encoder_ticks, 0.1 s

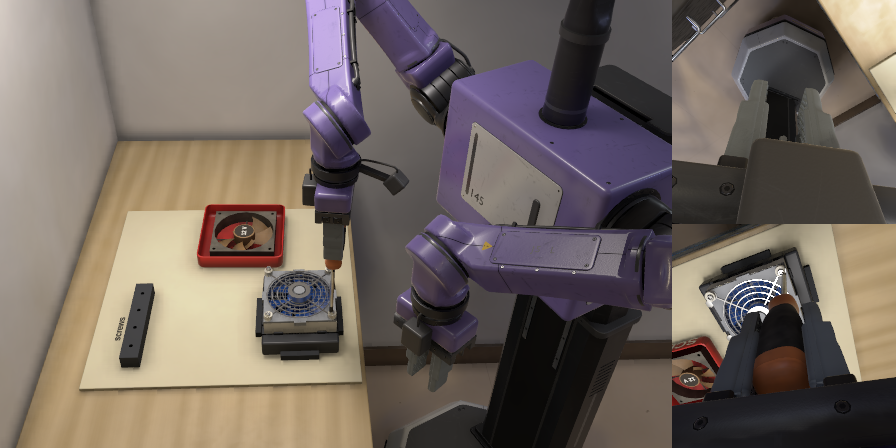R joints 150 28 51 120 -22 -79 121, 379 -83 230, 0 2 -100, 58 82 2, 30. L joints 149 42 44 130 -35 -79 99, 370 156 184, 0 0 -100, 24 -97 0, 26. Torso joints 759. Camera 793 625 948, -39 -66 -64, -87 49 2
3755,2367,2627,3414,1801,1155,3425,30,3739,2525,2543,3524,1652,1151,3180,26,759

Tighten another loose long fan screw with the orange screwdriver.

3853,2272,2524,3414,1897,1242,3778,20,3739,2524,2544,3523,1653,1150,3179,26,759
